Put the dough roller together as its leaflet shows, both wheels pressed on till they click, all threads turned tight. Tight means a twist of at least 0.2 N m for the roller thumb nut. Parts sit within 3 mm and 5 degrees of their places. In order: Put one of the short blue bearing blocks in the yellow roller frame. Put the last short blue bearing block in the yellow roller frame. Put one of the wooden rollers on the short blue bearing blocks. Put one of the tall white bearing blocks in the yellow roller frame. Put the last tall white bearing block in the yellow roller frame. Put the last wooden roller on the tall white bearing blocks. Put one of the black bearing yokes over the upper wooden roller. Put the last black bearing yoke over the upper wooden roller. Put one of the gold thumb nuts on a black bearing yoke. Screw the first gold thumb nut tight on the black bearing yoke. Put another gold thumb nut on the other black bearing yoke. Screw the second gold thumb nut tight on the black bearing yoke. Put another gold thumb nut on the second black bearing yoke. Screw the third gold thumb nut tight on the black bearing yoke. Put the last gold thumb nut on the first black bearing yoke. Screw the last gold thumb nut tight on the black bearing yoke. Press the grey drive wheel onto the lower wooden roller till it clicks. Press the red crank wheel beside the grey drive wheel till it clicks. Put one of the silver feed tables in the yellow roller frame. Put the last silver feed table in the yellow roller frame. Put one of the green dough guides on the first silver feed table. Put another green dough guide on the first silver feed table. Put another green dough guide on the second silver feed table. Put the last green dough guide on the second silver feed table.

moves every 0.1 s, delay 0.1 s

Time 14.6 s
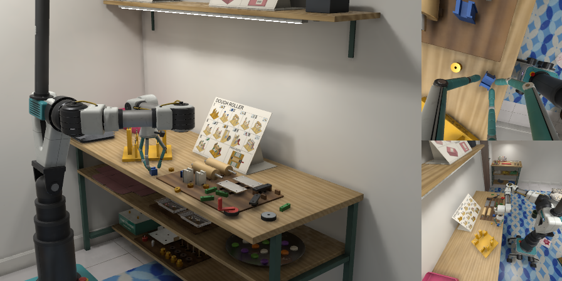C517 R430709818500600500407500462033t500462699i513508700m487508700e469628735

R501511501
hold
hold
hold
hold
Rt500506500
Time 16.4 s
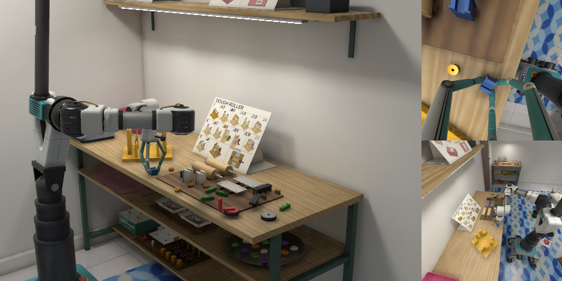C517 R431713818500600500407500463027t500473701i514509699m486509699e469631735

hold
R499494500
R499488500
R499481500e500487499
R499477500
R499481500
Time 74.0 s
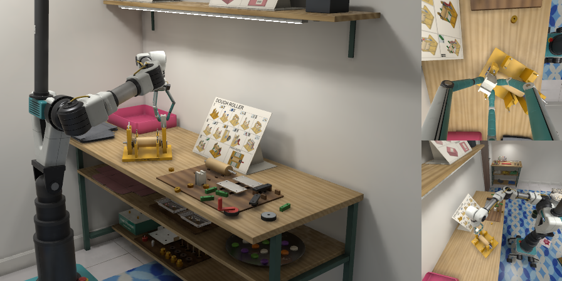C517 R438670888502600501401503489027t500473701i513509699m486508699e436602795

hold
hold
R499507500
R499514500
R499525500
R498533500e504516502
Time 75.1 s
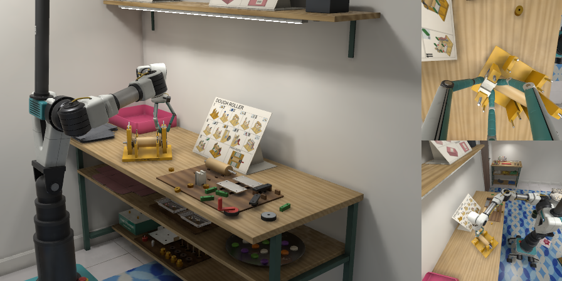C517 R438686888502600501401503489027t500473701i513508699m486508699e438610795

R498506500500500500500e499505502
hold
hold
hold
Rt500494500i501499501m501499500
Ri501498501m502499501
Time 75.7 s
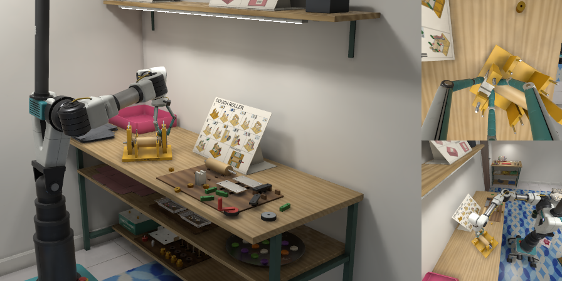C517 R438689888502600501401503489026t500473701i513508699m486508699e439611795

R499501500t500494500
Rt500494500
Rt500494500
Rt500493500i499499500m499500499
Rt500496500i499499499m497501499
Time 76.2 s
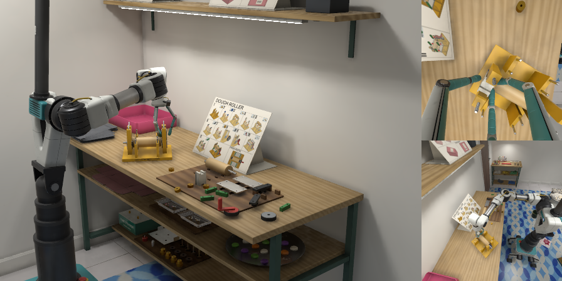C517 R438690888502600501401502489032t500463700i514508700m488508700e439611795

Ri498499498m496501499
Ri499499499m498500500
Ri500499499m501499500
hold
Ri500498500
Rm502499500
Ri500497501m503499500
Rm504499500
R497499499i499497501
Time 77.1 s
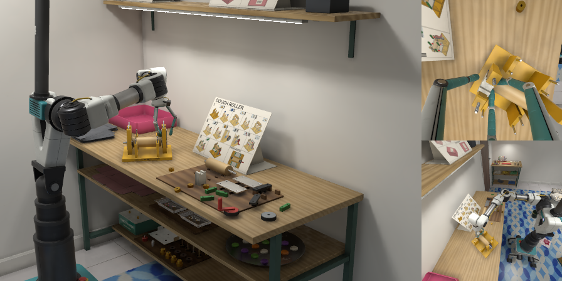C517 R438690888502600501401502489035t500459700i514508700m486508700e439611795

R496498499i499497500m502499499
R496492499i499498499m499499499
R497485500m498500500
R498479500i501502499
R498476500i502503499
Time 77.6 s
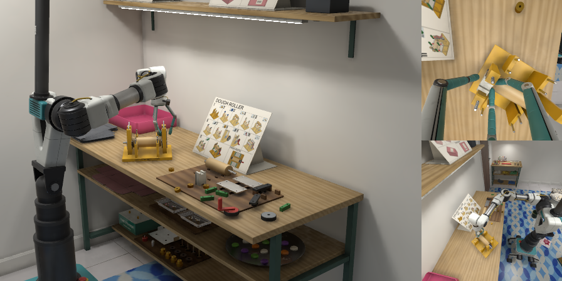C517 R437688888502600501401502489033t500459700i513506700m488507699e439610795

R499472498500501500500i501502500m499501500
R500468495500503500500t500501499e497483499
R505463485500506500500t500502499
R510462473500508500500
R519472456500512501500t500502500
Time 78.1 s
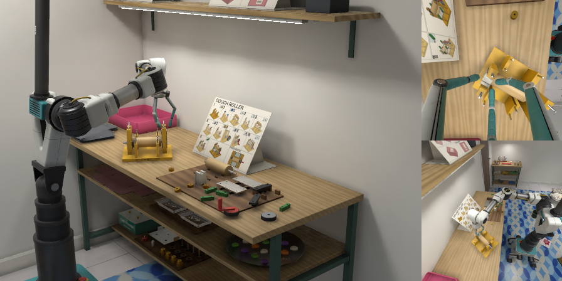C517 R438677886502600501400503492035t500460700i514508699m487508699e439604793

R526485441499515501500e538484447
R531498431499518501500e542489438
R533506426499520501500e540494431
R533511424499521501500e537498430
R534513423499522501500e533502427
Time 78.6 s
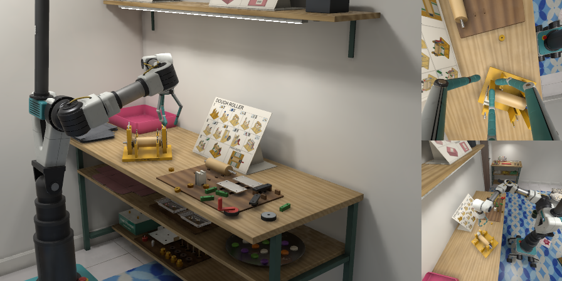C517 R448671865502600501401502512033t500462700i514508699m487508699e453598772

R533513423499523501500e527501427
R533514424500524501500
R533514424500524501500
R533514424499524501500e514510427
R533514424499524501500e509511427
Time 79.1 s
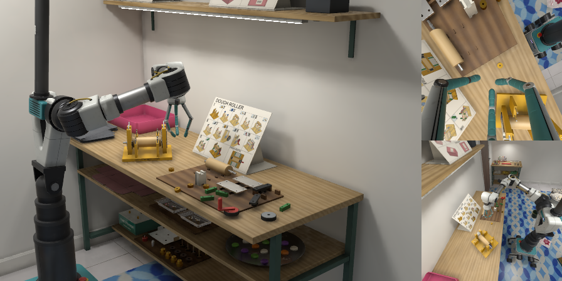C517 R462676835501600501409501542033t500462700i514508699m487508699e464598742

R533513424499523500500e504510428
R533513424499521500500e500513427
R533513425499520500500e496515428
R531513428500517500500e493516433
R528514434500515500500
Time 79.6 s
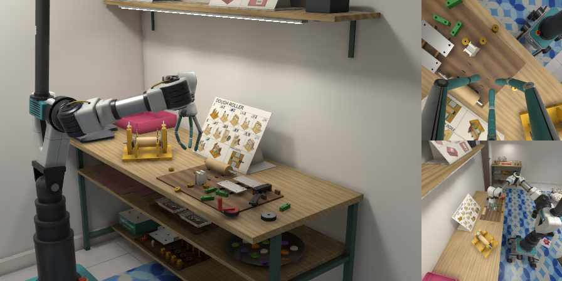C517 R476682805500600500426500568033t500462700i514508699m487508699e466603713

R521517448499511500500
R514522465499508500500
R507525481499505500500
R503525492
R500519497
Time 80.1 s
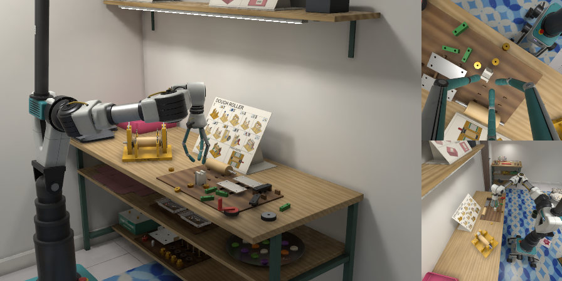C517 R484689785500600500438500578033t500462700i514508699m487508699e463609696

hold
hold
hold
hold
hold
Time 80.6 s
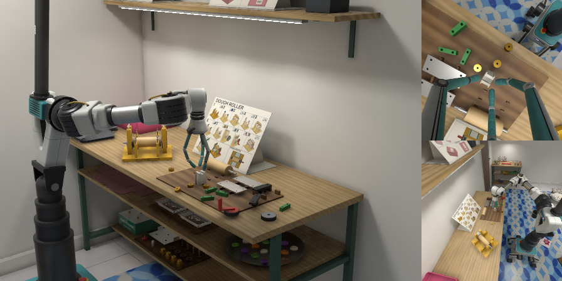C517 R485694784500600500438500579033t500462700i514508699m487508699e464611695

R498500501
hold
hold
R499500500
hold
R500500500
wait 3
R499505500500499500500
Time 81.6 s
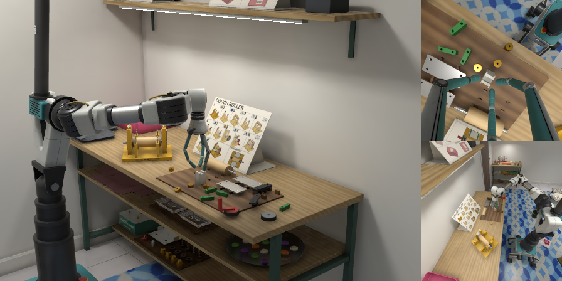C517 R485694784500600500438500579033t500462700i514508699m487508699e464611695

R500512500500498500500
R500521500
R500527500500498500500
R500525499e501507499
R500518499
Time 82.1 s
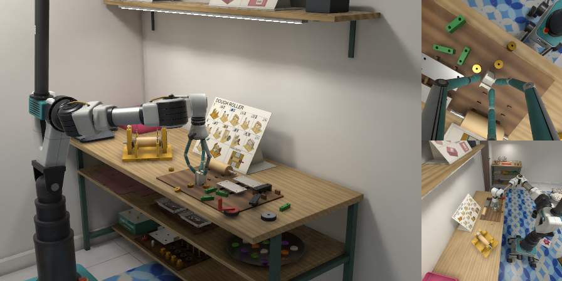C517 R485701784500600500437500577033t500462700i514508699m487508699e464613696

R500509499
R499504499
hold
hold
hold
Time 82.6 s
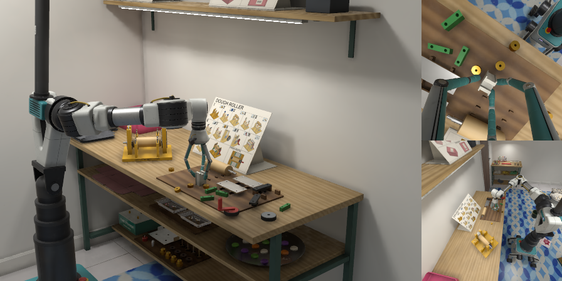C517 R486705784500600500436500577033t500462700i514508699m487508699e464614696

Rt500506500
hold
Rt500506500
Rt500506500
Rt500506500
Rt500506500
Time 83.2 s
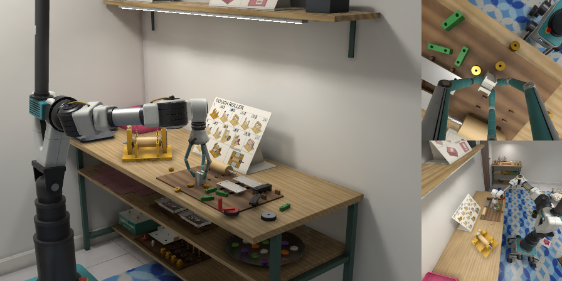C517 R486705784500600500436500577028t500470700i514508699m487508699e464614696

Rt500507499i499498500m500499500
Rt500508499i499497500m500497500
Rt500509498i499495500m500496500
Rt500510498i498494500m500494500
Ri498492499m500493500
Ri498491498m501492499
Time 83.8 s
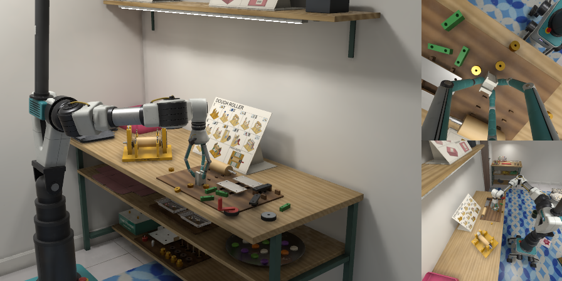C517 R486705784500600500436500577027t500473700i513509700m486509700e464614696

hold
hold
R499494500
R499488500
R499480500
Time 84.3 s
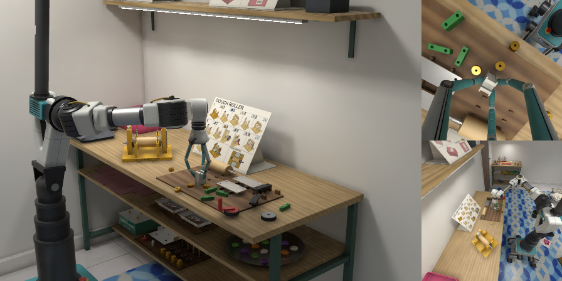C517 R486704784500600500436500577026t500473700i513508700m486508700e464614696

R499477500
R499481500
R499488500
hold
hold
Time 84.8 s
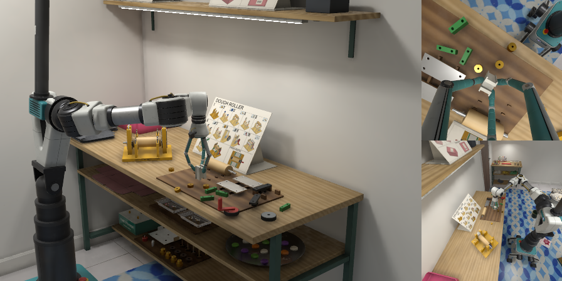C517 R486698784500600500436500577026t500473700i513508700m486508700e464612695

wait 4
R498499500
hold
hold
R497492502
R495486505
R486481515500498500500
R475481526500496500500
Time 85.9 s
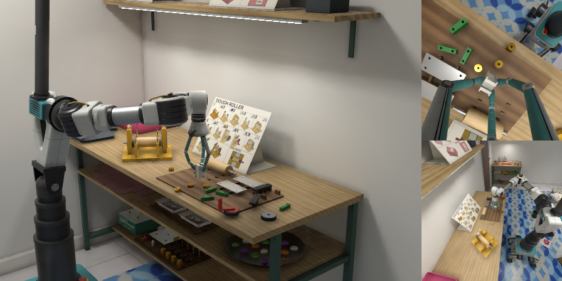C517 R485696784500600500436500577026t500473700i513508700m486508700e464612695

R462480540500492500500e505484532
R453478551500490500500e506480541
R447477558500487500500e506480551
R443477561500485500500e504480556
R442477562500483500500e501480561
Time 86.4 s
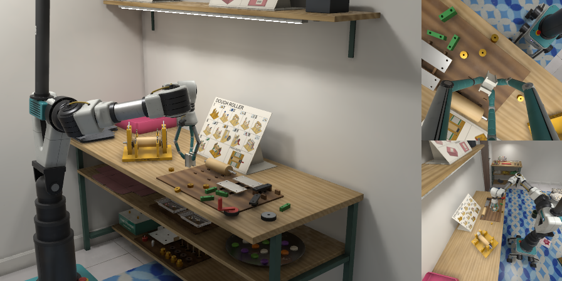C517 R472688799500600500429500570026t500473700i513508700m486508700e466605708

R442477562501482500500e498482563
R442477562501481501500e495484563
R442477562501480501500e491485566
R442477562501479501500e487485566
R442477562500479500500
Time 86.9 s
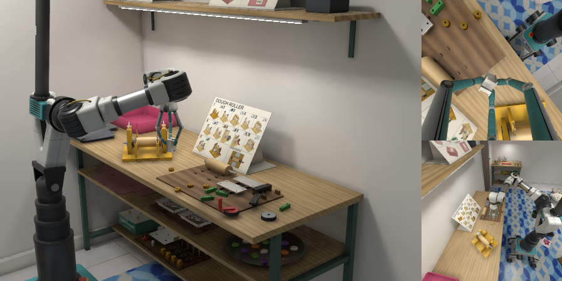C517 R450679824500600500414500551026t500473700i513508700m486508700e465597734

R442477562501479500500
R441477562501479500500
R442477562501479500500e471493566
R442477562501480500500e465491566
R442477562501481500500e461494565
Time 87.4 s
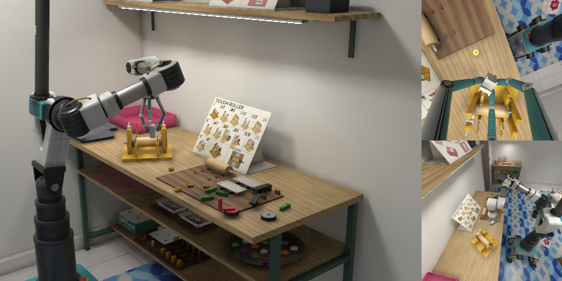C517 R428670849500600500403500524026t500473700i513508700m486508700e456593761

R442477562501482500500e456495564
R442478561500483500500e452499562
R444479559500485500500e448500559
R450484552501488500500e452502550
R459492542501491500500e459505540
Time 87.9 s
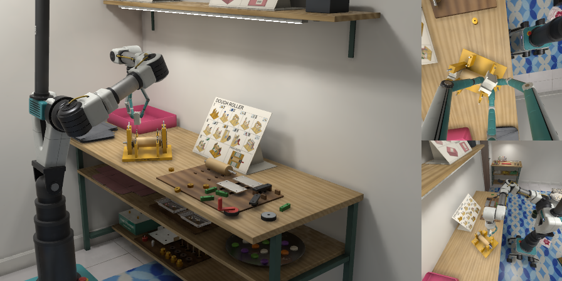C517 R406661873499600500400499500026t500473700i513508700m486508700e438591787

R473506528501493500500e474508526
R485518515501495500500
R493525506
R497526502
R498520500
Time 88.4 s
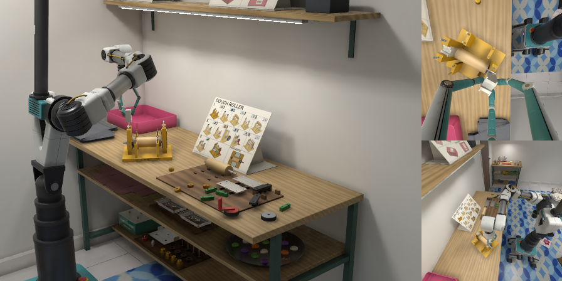C517 R396663884499600500400499490026t500473700i513508700m486508700e428593798

hold
hold
hold
R499501499
hold
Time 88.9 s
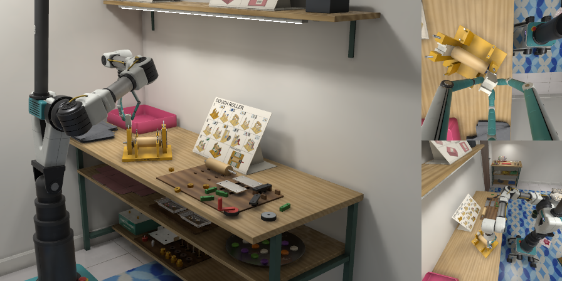C517 R395668885499600501400499490026t500473700i513508700m486508700e429596798

hold
hold
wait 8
R499502499
R499503499501500500500
hold
